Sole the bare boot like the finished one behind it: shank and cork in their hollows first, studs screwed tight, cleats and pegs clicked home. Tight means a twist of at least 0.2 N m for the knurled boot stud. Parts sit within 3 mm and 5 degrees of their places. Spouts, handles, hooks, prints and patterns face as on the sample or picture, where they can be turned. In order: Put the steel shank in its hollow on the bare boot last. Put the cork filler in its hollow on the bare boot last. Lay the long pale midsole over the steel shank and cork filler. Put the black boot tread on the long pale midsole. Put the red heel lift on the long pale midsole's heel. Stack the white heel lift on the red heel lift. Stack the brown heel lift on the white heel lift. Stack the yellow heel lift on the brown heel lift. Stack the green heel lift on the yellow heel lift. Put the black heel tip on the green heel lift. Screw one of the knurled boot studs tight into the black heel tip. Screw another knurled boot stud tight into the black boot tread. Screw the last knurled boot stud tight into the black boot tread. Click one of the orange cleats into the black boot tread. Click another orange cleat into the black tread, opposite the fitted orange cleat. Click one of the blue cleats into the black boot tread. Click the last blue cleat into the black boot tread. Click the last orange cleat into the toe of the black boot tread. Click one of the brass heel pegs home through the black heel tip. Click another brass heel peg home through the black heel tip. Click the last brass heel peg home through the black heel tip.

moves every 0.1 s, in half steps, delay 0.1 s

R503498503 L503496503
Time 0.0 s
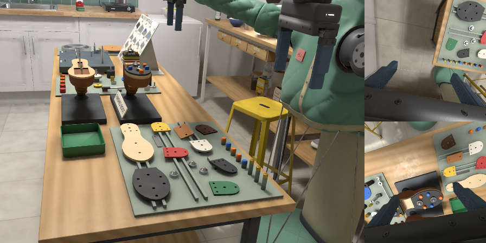C522 R494540562500600500524500403110e504506687 L552537406500600500476500597110e677494390

B500504505
B499514516
B497526530
B495536542
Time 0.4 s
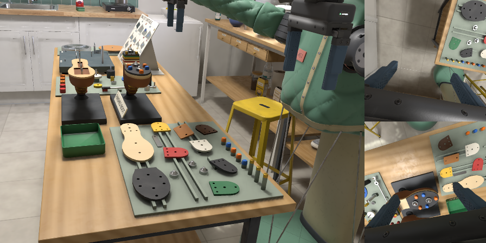C522 R496541552500600500529499404110e501505674 L561536398500600499471501596110e688495386

B494542549
B495542549
B496536543
B497527533
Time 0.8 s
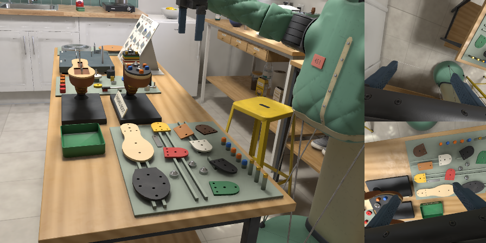C522 R508540516500600501540501408110e497505646 L591538371500600501460499592110e712495379

B498513516
hold
hold
hold
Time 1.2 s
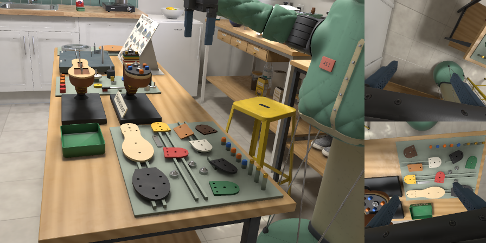C522 R511541508500600500544500410110e496506631 L600536367500600500456500590110e726493376

hold
hold
hold
hold
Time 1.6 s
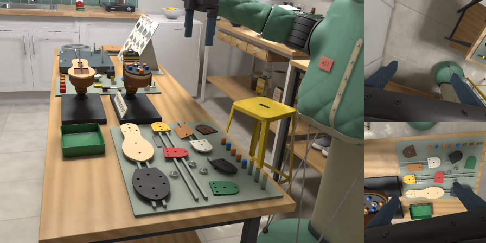C522 R513540505500600501544501410110e495506629 L601537365500600500456500590110e727495376

hold
hold
hold
R497510500500500500480
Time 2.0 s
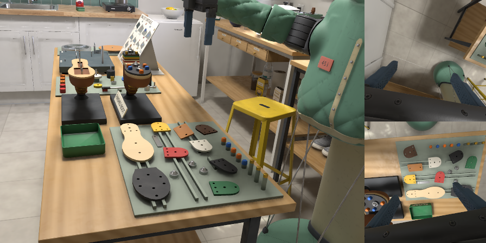C522 R512540507500600500544500410110e496506630 L600537366500600500456500590110e726494376

R492526500500502500500
R480554501500504500500
R469580501500506500500
R459602500500506500500e487550499
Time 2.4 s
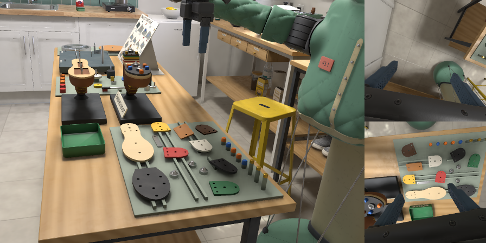C522 R509549506500600501542500409090e495509630 L601537365500600500456500590110e726494376

R456614497499508501500e487556496
R455622496499508501500e487560496
R453624497499508501500e487566493
R453620497499508501500e488564492
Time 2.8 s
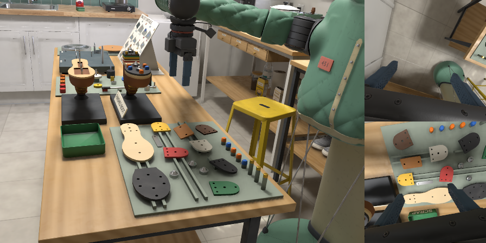C522 R498576505500600500537500407090e492523631 L601537365500600500456500590110e727494376

R455620499500508500500e490562488
R458614499500508500500e491560486
R459606497499506501500e492556485
R466592498499504501500e494546480
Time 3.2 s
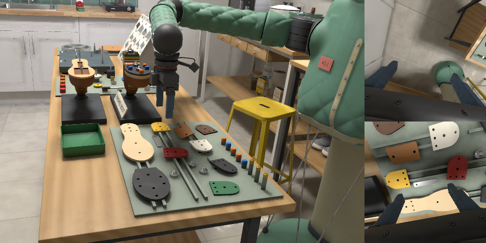C522 R489601504500600501532500405090e490535630 L601537366500600500456500590110e727494376

R473570499499504501500
R483546501
R489526500
R496510502
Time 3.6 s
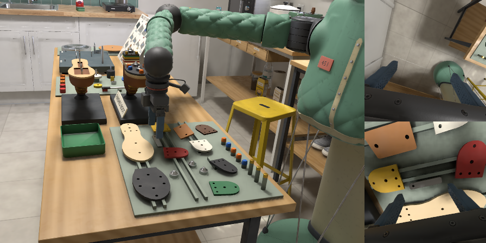C522 R484613503500600500530500405090e490540629 L601537366500600500456500590110e727495376

hold
hold
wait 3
R502494504
hold
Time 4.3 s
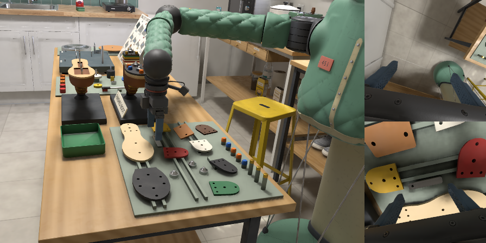C522 R484613503500600500530500405090e490541629 L601537366500600500456500590110e727494376

hold
R501496501
hold
R501500501
R500508500
R500518500
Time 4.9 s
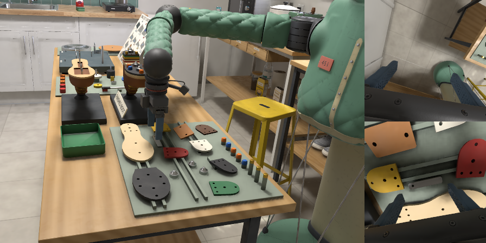C522 R484613503500600500530500405090e490541629 L601537366500600500456500590110e727494376

R500524500
R500526500
R500522500
R501516501
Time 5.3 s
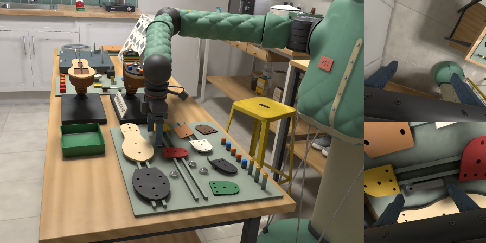C522 R484619503500600500530500405090e490544628 L601537366500600500456500590110e727494376

R501508501
hold
hold
R500498503500500500484
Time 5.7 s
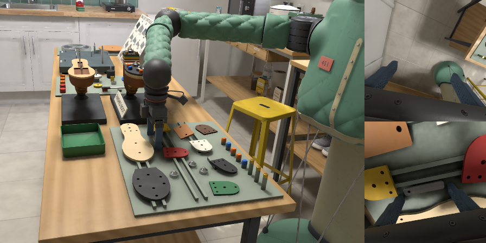C522 R484621503500600500530500405090e490544628 L601537366500600500456500590110e727494376

hold
hold
hold
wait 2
R494496503500496497500
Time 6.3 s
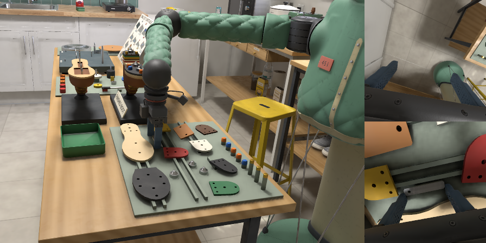C522 R484621503500600500530500405079e490544628 L601537366500600500456500590110e727494376

R486494506500492497500
R479494516500490500500
R480496525500488500500
R484498526500488500500
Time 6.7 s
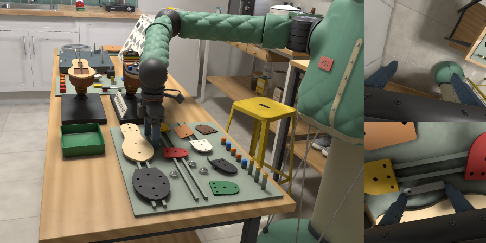C522 R482620504501600500534500406079e490544629 L601537365500600500456500590110e727494376

R488500522500492500510
R495500511500498500508
R499498504500500500500
hold
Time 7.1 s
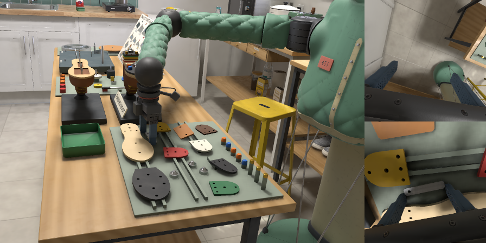C522 R479621508501600501540500408089e491545632 L601537366500600500456500590110e727494376

hold
hold
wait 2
R501486501
R501476501500504500460e497488492
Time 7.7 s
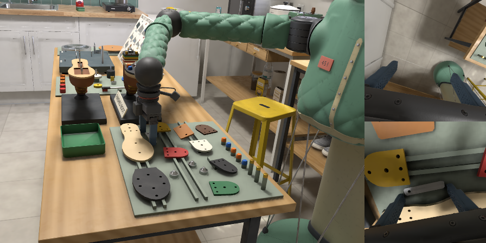C522 R479620508501600501540500408087e491544632 L601537366500600500456500590110e727494376

R503468503499522501460e498484490
R503470503500542500460
R502478504500560500466
R500488503500572500500
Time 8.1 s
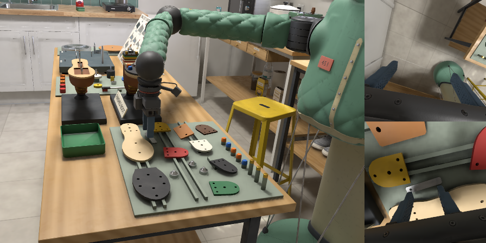C522 R479615508501600500525500403044e491541632 L601537366500600500456500590110e727494376

R502492504500576500500
R503492503500576500500e498498490
R503492503500576500500
R501490501499576501500
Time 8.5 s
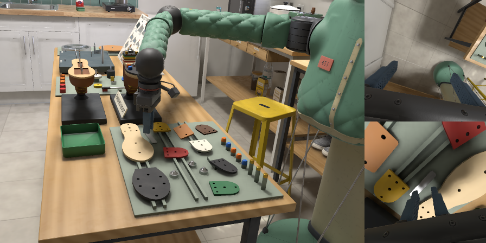C522 R479614508501600500472501404026e491541633 L600537366500600500456500590110e727495376

R502490504500578500500
R502492504500578500500
R502494504500574500500e498498493
R504496504500566500500
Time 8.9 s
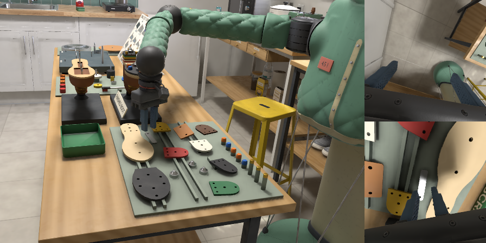C522 R480612508501600500421500438026e491541633 L601537366500600500456500590110e727495376

R509500505500542500500
R513502507
R510502507
R504500504500500500500
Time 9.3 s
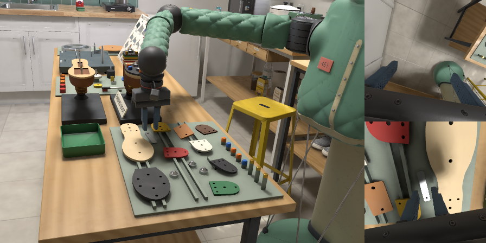C522 R481613509501600500408500460026e491541634 L601537366500600500456500590110e727495376

hold
hold
R501508501
R501518501
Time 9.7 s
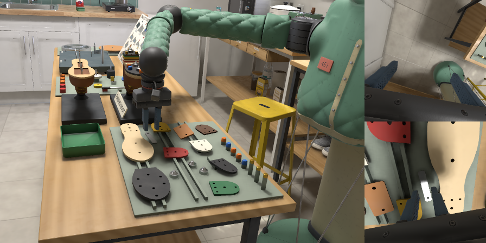C522 R481613509501600500408501460026e491541634 L601537366500600500456500590110e727495376

R503526503
R500526503500500503500
R500522503
R501514501
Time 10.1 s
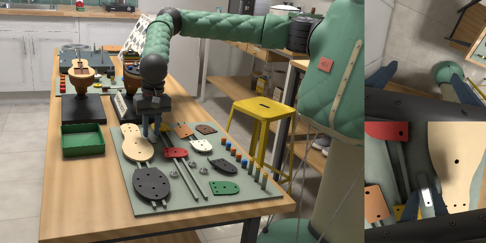C522 R481619509500600500408500460026e491544633 L601537366500600500456500590110e727495376

R501508501
hold
hold
R500496503500500500483
hold
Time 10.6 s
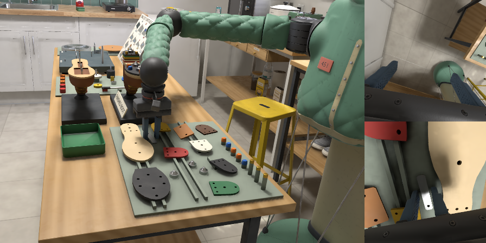C522 R481621509499600500408500460026e491544633 L601537366500600500456500590110e727495376

hold
hold
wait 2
R503486503499500499504
R503472503
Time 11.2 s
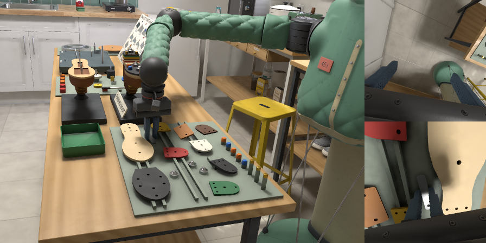C522 R481621509500600500408500460015e491544633 L601537366500600500456500590110e727495376

R499454504
R497442506
R492424509500502500500e501462501
R486410515
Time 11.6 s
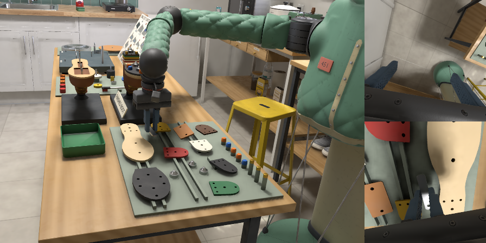C522 R481611509500600500408500460015e491539635 L601537366500600500456500590110e727495376

R479388519500504500500
R475378526
R462382538500504500500
R449396548e511458524
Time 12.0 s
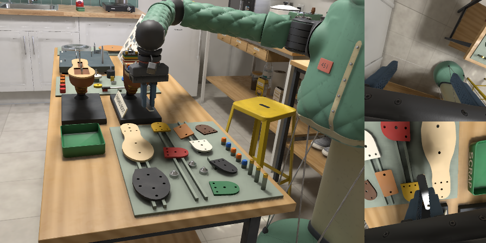C522 R477591513500600500407500462015e493532639 L601537366500600500456500590110e727495376

R437406559501504501500e512462528
R430416566
R423436573500504500500
R416448578500504500500
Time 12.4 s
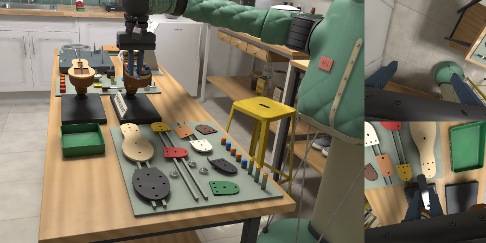C522 R465571524500600500407500464015e496524647 L601537366500600500456500590110e727495376

R411464584500504500500
R409478585e511500527
R408484586501504501500e508498518
R408484586e506502514
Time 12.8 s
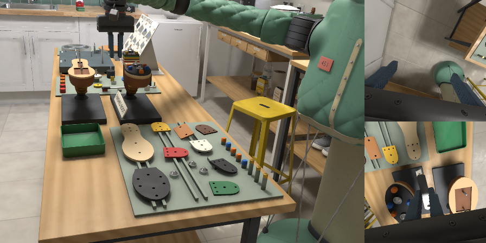C522 R446564541500600500406500467015e500523655 L601537366500600500456500590110e727495376

R404486588501504501500e503506508
R408492584e502506504
R415504579500504503500e499504499
R422516575
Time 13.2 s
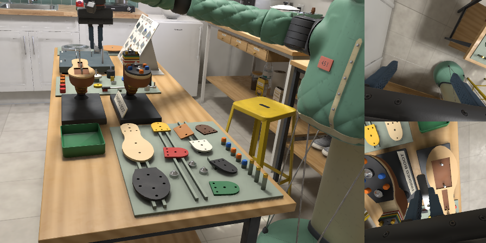C522 R424561560500600501405500469015e502524660 L601537366500600500456500590110e727495376

R438524560
R453528544500502500500
R471524528
R485516516
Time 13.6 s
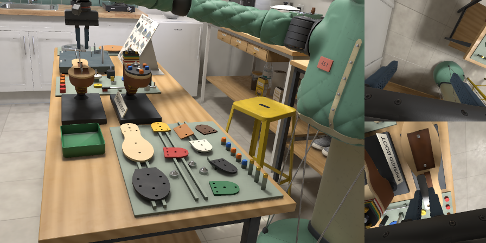C522 R412567572500600500404500471015e502526660 L600537366500600500456500590110e727495376

R495504509
hold
R501496501
hold
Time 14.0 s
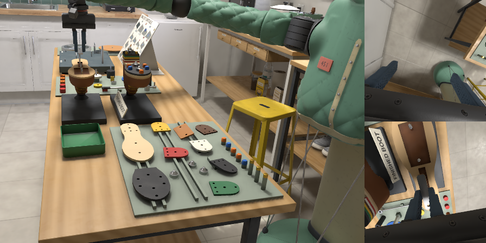C522 R410569573500600501404500471015e502527660 L600537366500600500456500590110e727495376

hold
hold
R503498500
hold
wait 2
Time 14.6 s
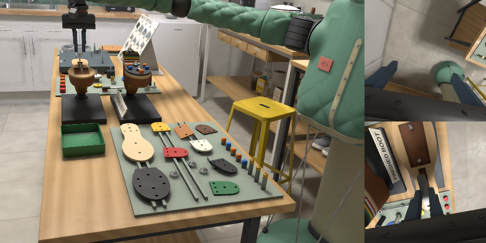C522 R411569573500600501404500471015e502527660 L601537366500600500456500590110e727495376

R501498499
R501500499
R501506499
R501510501
R501514501
